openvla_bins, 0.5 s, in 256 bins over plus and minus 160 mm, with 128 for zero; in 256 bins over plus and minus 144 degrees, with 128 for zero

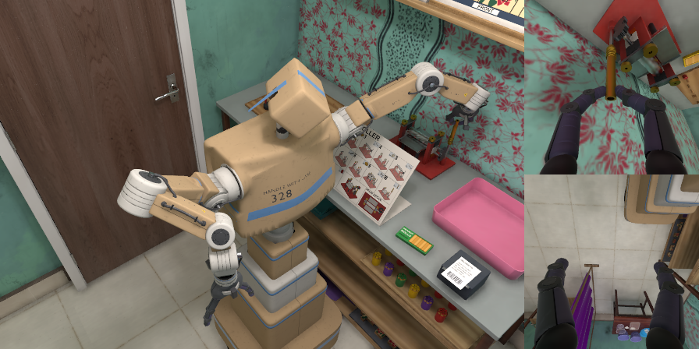R -91 370 1227, 1 72 69, 80 -42 42, 126, tips 0 -74 146, 0 74 147. L 793 -212 1787, 12 29 95, -99 -7 15, 8, tips 0 12 145, 0 -13 146. Base. Camera 1345, -2 -72 -69

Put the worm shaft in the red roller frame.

128 128 128 128 128 128 255 128 128 128 128 128 128 129 164 163 128 128 128 0 128 128 128 128 128 128 128 128 128
